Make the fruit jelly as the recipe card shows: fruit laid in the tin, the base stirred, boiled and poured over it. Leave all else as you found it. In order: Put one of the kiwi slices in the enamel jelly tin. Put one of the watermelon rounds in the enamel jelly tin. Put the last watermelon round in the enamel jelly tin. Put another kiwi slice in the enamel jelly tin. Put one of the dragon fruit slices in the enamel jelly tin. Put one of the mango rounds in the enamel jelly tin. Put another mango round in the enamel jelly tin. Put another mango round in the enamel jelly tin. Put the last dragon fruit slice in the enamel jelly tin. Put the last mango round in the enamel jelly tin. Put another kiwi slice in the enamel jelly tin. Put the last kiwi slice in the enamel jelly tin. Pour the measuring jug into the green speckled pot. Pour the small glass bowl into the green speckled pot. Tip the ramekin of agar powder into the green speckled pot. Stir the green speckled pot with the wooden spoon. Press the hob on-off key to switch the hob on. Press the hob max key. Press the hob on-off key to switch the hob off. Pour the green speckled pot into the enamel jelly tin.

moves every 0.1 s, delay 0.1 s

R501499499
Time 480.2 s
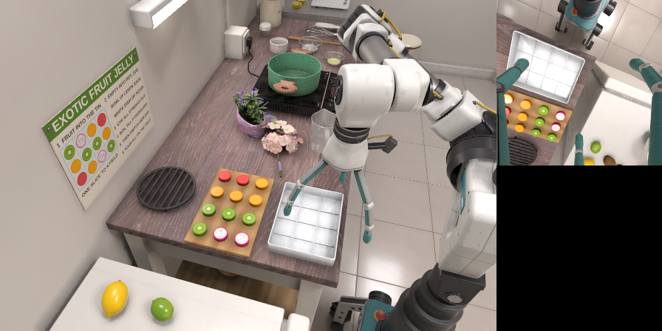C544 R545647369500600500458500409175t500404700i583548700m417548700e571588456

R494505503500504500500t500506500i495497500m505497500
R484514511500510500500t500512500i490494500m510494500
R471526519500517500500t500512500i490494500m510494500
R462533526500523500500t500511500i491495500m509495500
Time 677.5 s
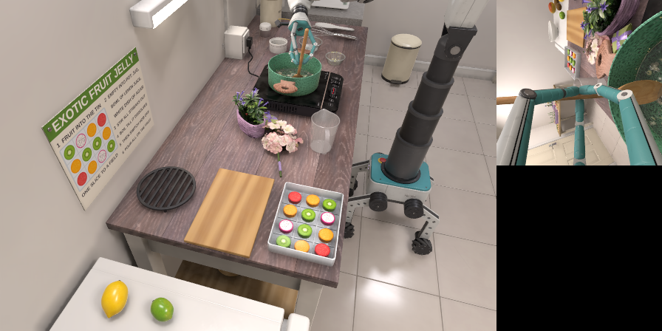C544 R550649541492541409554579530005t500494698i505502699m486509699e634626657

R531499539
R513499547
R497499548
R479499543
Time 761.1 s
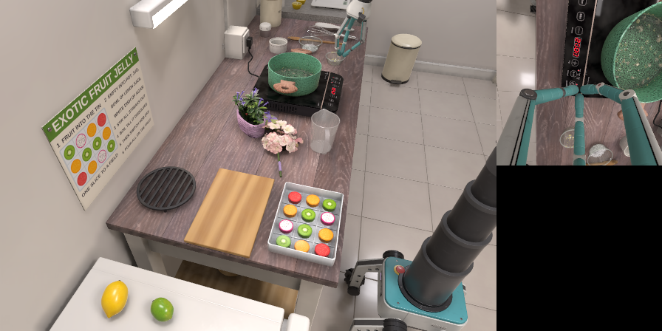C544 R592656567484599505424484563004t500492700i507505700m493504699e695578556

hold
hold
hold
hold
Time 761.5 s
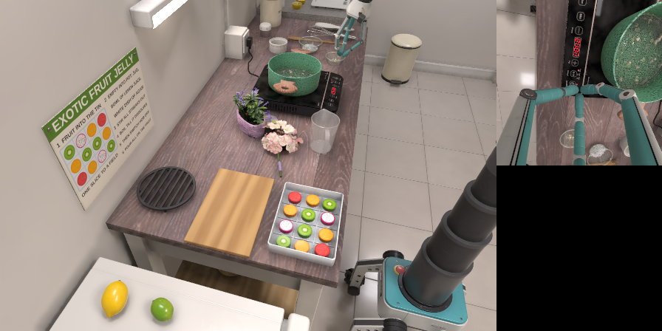C544 R592656567484599505424484563004t500492700i507505700m493504699e695578556

hold
hold
hold
hold
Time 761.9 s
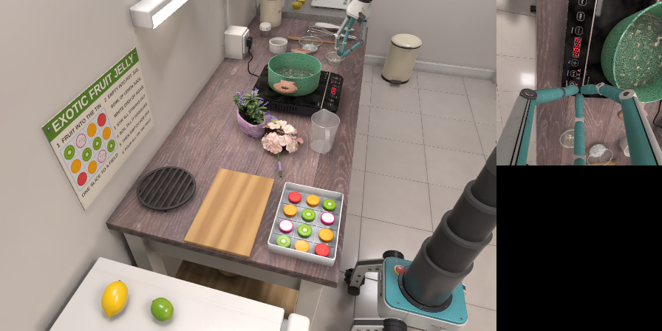C544 R592656567484599505424484563004t500492700i507505700m493504699e695578556

hold
hold
hold
hold
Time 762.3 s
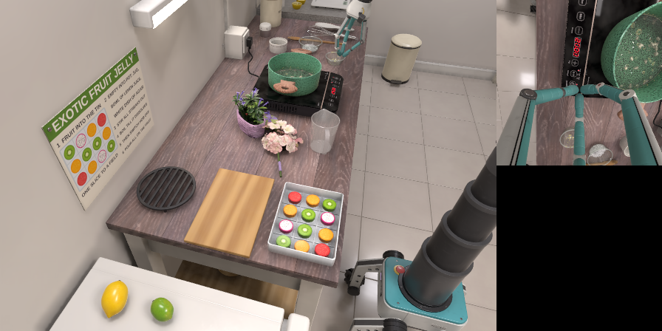C544 R592656567484599505424484563004t500492700i507505700m493504699e695578556

hold
hold
hold
hold
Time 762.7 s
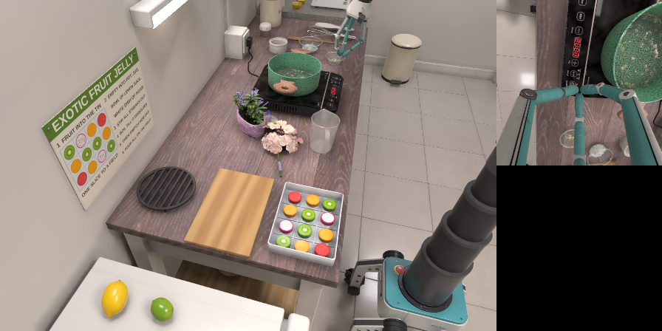C544 R592656567484599505424484563004t500492700i507505700m493504699e695578556

hold
hold
hold
hold
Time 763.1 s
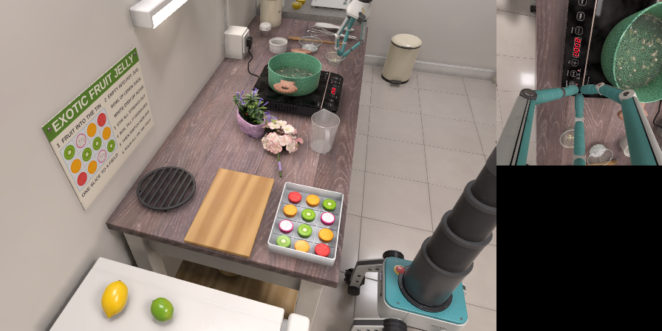C544 R592656567484599505424484563004t500492700i507505700m493504699e695578556

hold
hold
hold
hold
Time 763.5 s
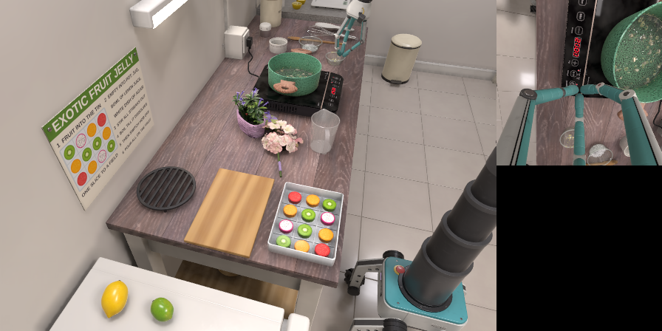C544 R592656567484599505424484563004t500492700i507505700m493504699e695578556

hold
hold
hold
hold
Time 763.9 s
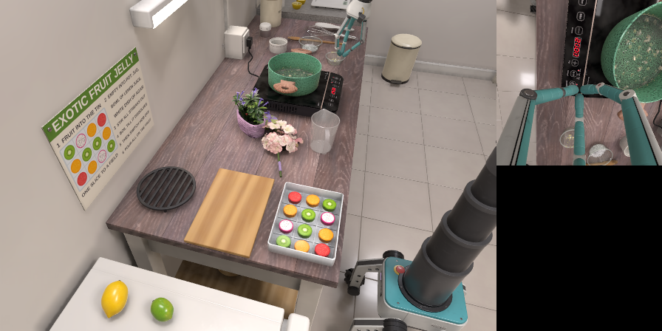C544 R592656567484599505424484563004t500492700i507505700m493504699e695578556

hold
hold
hold
hold
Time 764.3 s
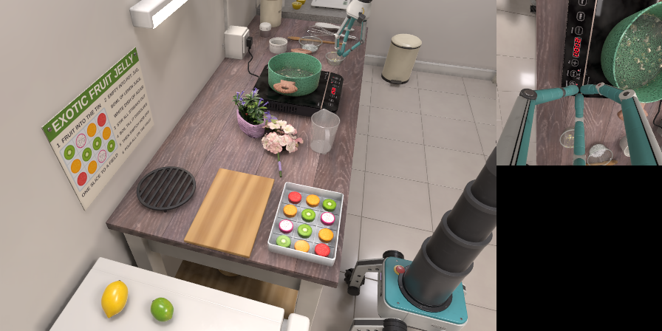C544 R592656567484599505424484563004t500492700i507505700m493504699e695578556

hold
hold
hold
hold
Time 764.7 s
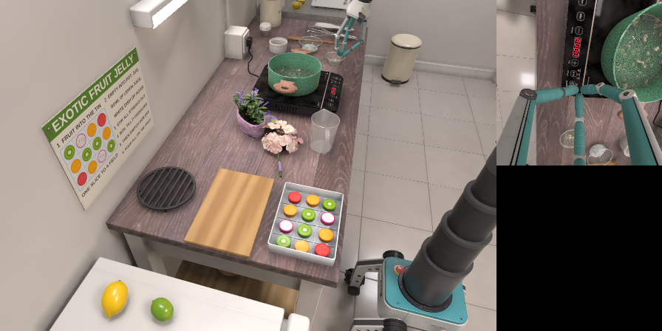C544 R592656567484599505424484563004t500492700i507505700m493504699e695578556

hold
hold
hold
hold
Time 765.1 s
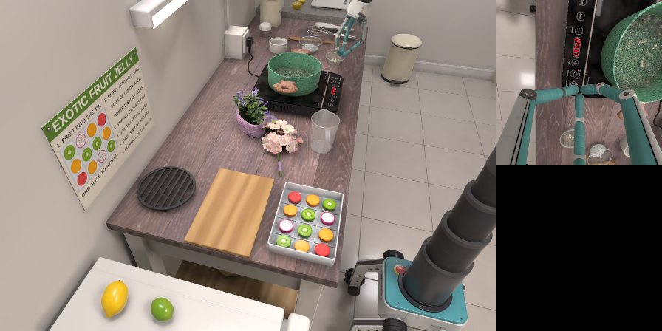C544 R592656567484599505424484563004t500492700i507505700m493504699e695578556

hold
hold
hold
hold
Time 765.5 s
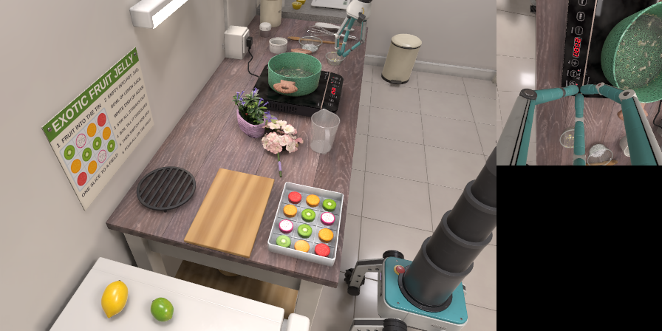C544 R592656567484599505424484563004t500492700i507505700m493504699e695578556

hold
hold
hold
hold
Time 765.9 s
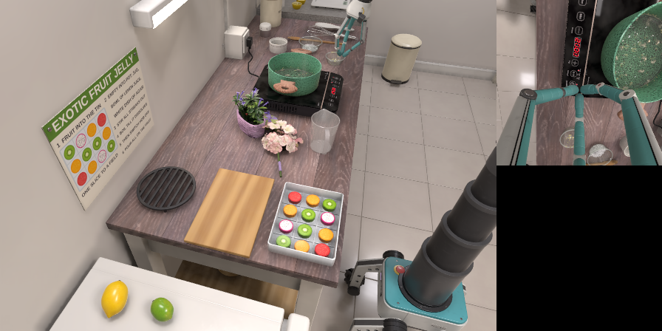C544 R592656567484599505424484563004t500492700i507505700m493504699e695578556

hold
hold
hold
hold
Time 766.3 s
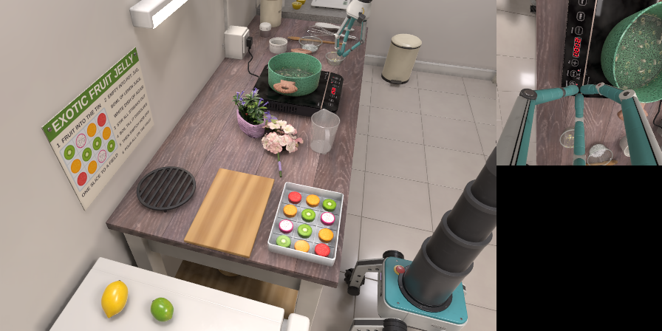C544 R592656567484599505424484563004t500492700i507505700m493504699e695578556

hold
hold
hold
hold
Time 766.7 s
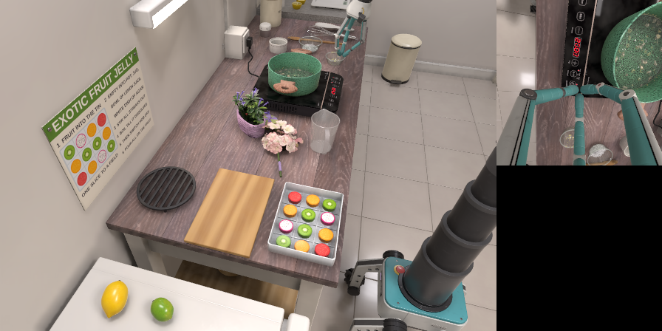C544 R592656567484599505424484563004t500492700i507505700m493504699e695578556

hold
hold
hold
hold
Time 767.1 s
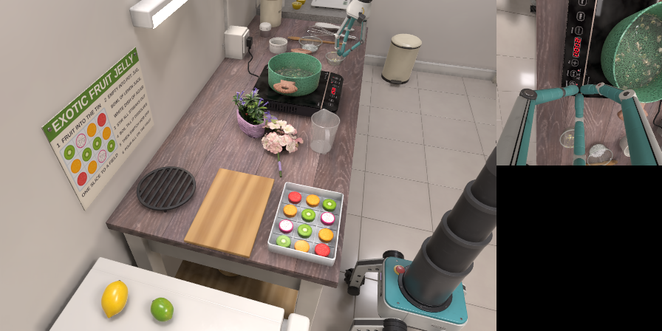C544 R592656567484599505424484563004t500492700i507505700m493504699e695578556

hold
hold
hold
hold
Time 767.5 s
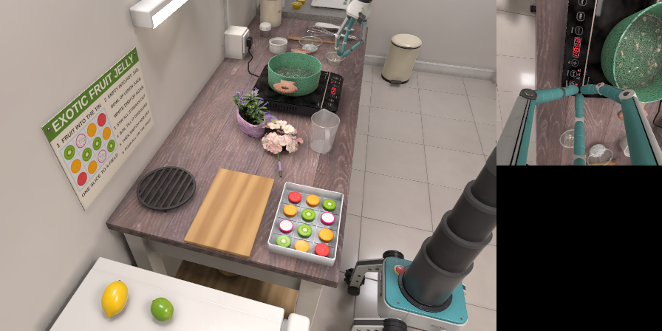C544 R592656567484599505424484563004t500492700i507505700m493504699e695578556

hold
hold
hold
hold
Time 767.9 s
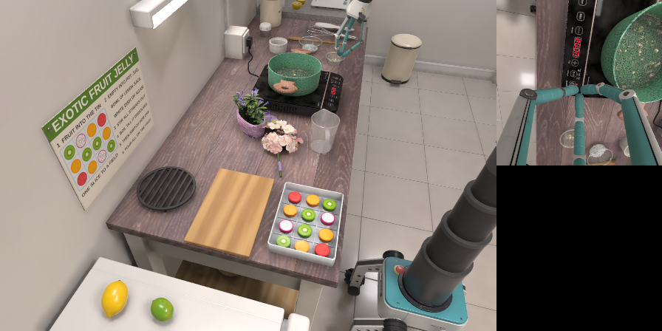C544 R592656567484599505424484563004t500492700i507505700m493504699e695578556

hold
hold
hold
hold
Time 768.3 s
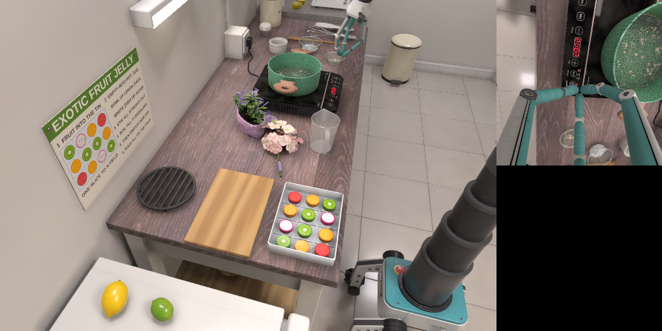C544 R592656567484599505424484563004t500492700i507505700m493504699e695578556

hold
hold
hold
hold
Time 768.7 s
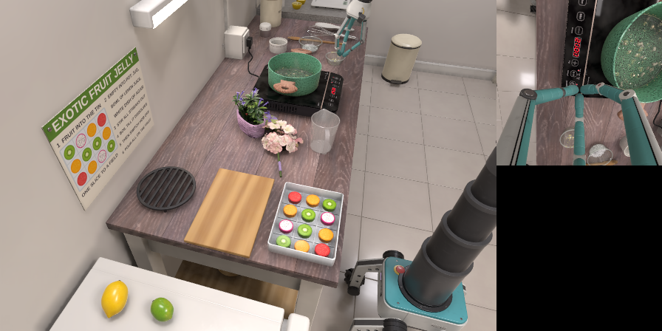C544 R592656567484599505424484563004t500492700i507505700m493504699e695578556

hold
hold
hold
hold
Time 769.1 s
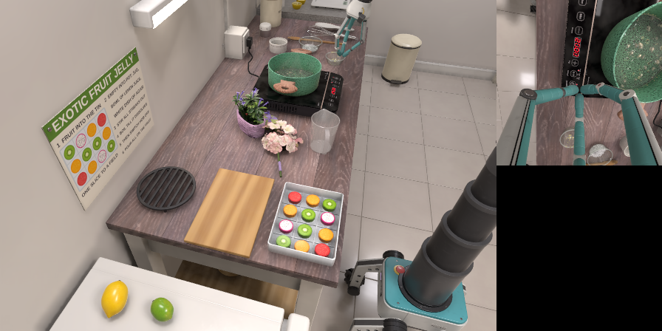C544 R592656567484599505424484563004t500492700i507505700m493504699e695578556

hold
hold
hold
hold
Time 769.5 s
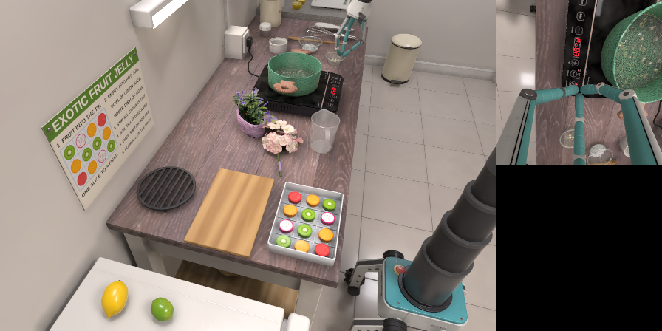C544 R592656567484599505424484563004t500492700i507505700m493504699e695578556

hold
hold
hold
hold
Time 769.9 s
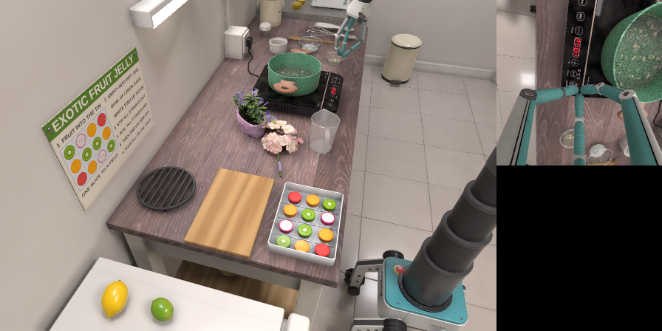C544 R592656567484599505424484563004t500492700i507505700m493504699e695578556

hold
hold
hold
hold
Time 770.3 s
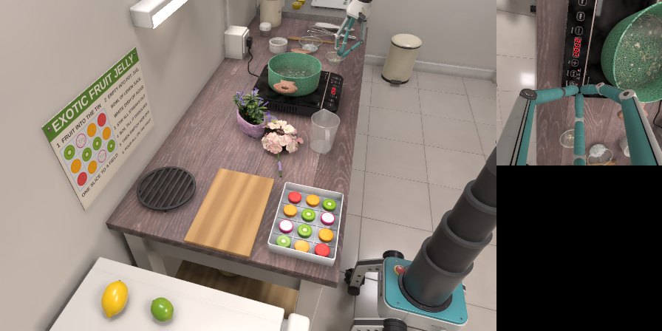C544 R592656567484599505424484563004t500492700i507505700m493504699e695578556

hold
hold
hold
hold
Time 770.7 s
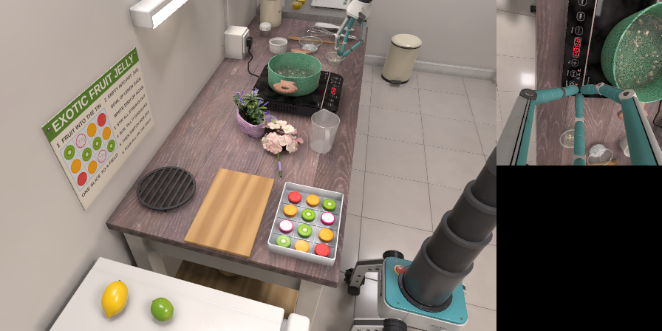C544 R592656567484599505424484563004t500492700i507505700m493504699e695578556

hold
hold
hold
hold
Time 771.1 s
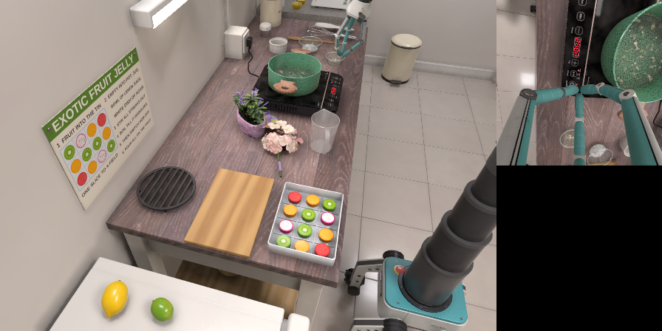C544 R592656567484599505424484563004t500492700i507505700m493504699e695578556

hold
hold
hold
hold
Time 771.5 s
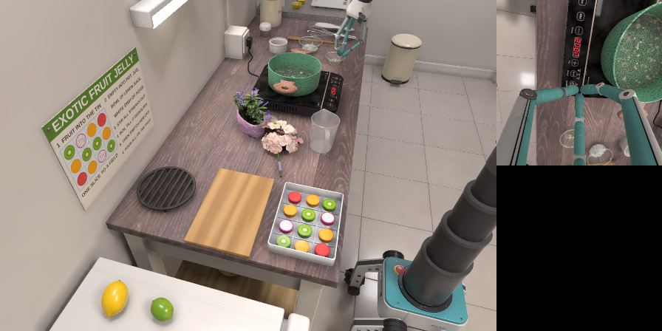C544 R592656567484599505424484563004t500492700i507505700m493504699e695578556

hold
hold
hold
hold
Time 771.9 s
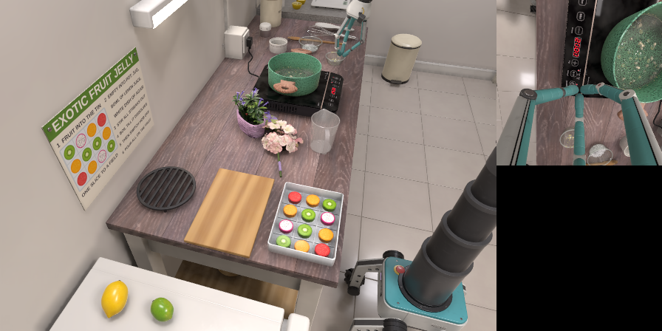C544 R592656567484599505424484563004t500492700i507505700m493504699e695578556

hold
hold
hold
hold
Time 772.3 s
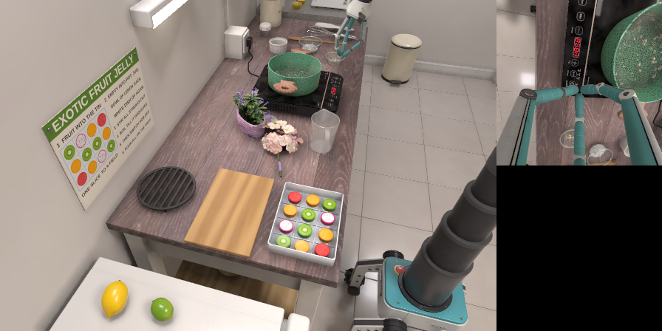C544 R592656567484599505424484563004t500492700i507505700m493504699e695578556

hold
hold
hold
hold
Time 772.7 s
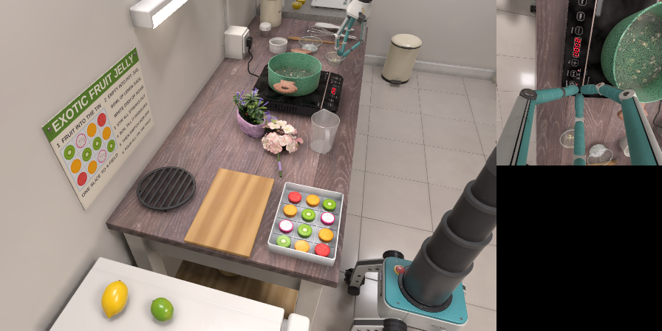C544 R592656567484599505424484563004t500492700i507505700m493504699e695578556

hold
hold
hold
hold
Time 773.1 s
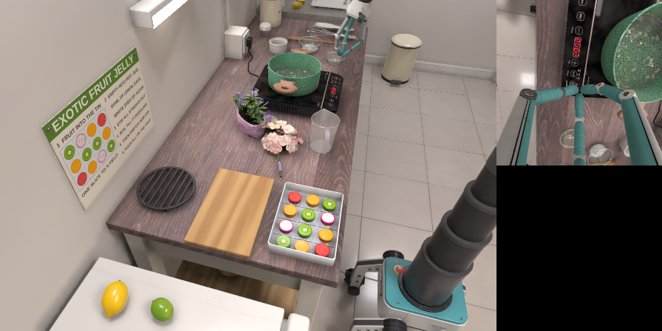C544 R592656567484599505424484563004t500492700i507505700m493504699e695578556

hold
hold
hold
hold
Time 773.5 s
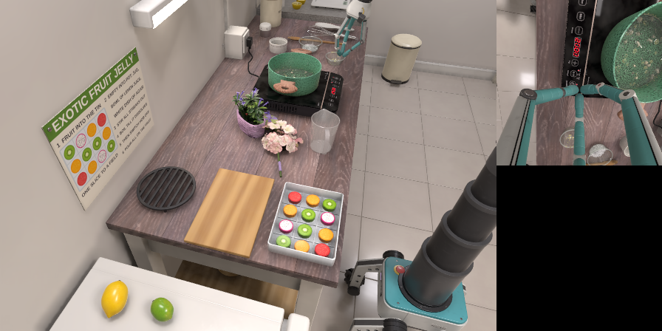C544 R592656567484599505424484563004t500492700i507505700m493504699e695578556

hold
hold
hold
hold
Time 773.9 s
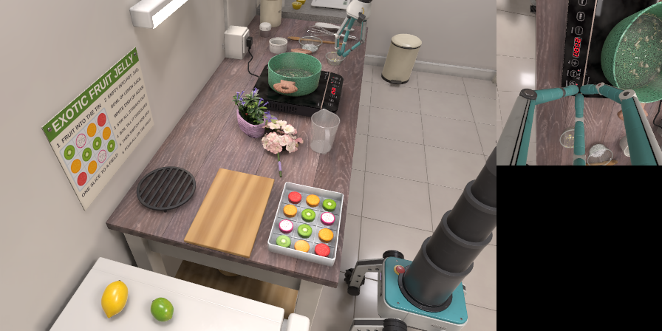C544 R592656567484599505424484563004t500492700i507505700m493504699e695578556

hold
hold
hold
hold
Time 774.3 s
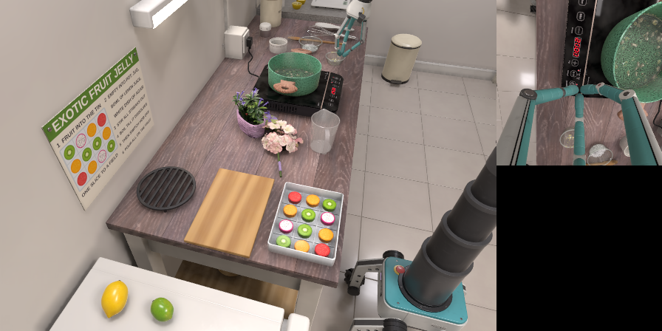C544 R592656567484599505424484563004t500492700i507505700m493504699e695578556

hold
hold
hold
hold
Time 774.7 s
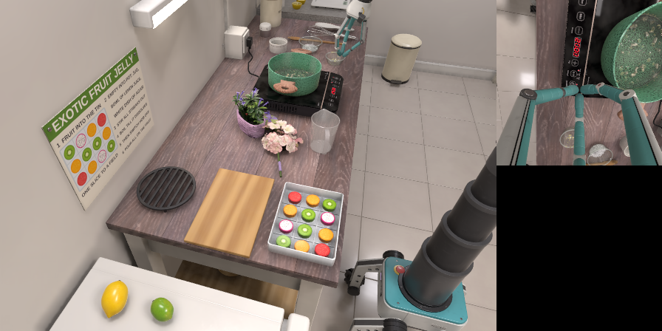C544 R592656567484599505424484563004t500492700i507505700m493504699e695578556

hold
hold
hold
hold
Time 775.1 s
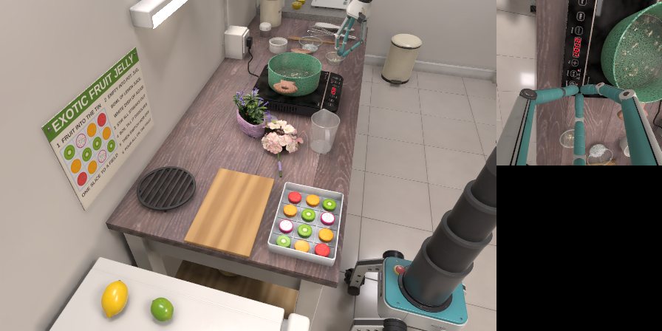C544 R592656567484599505424484563004t500492700i507505700m493504699e695578556

hold
hold
hold
hold
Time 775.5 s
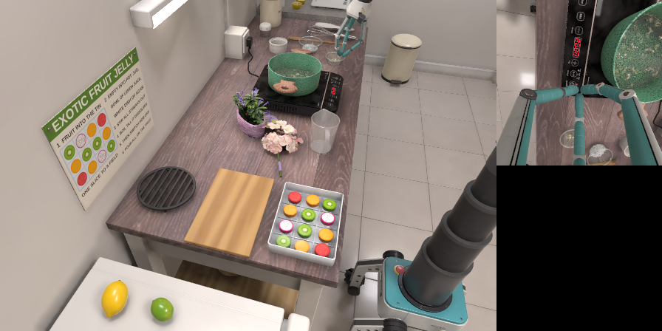C544 R592656567484599505424484563004t500492700i507505700m493504699e695578556

hold
hold
hold
hold
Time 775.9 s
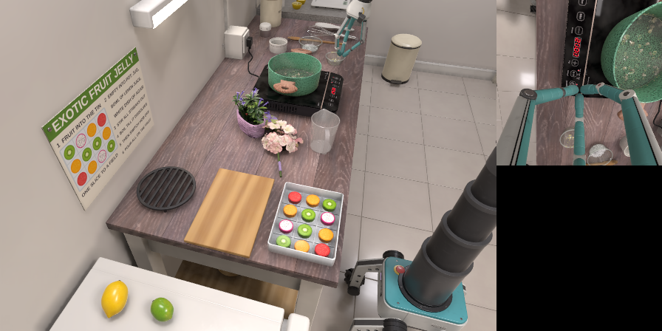C544 R592656567484599505424484563004t500492700i507505700m493504699e695578556

hold
hold
hold
hold
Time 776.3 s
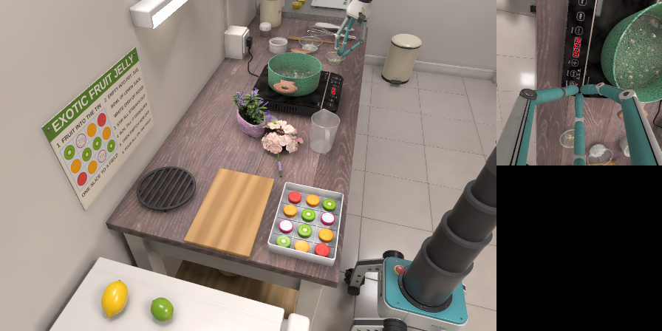C544 R592656567484599505424484563004t500492700i507505700m493504699e695578556

hold
hold
hold
hold
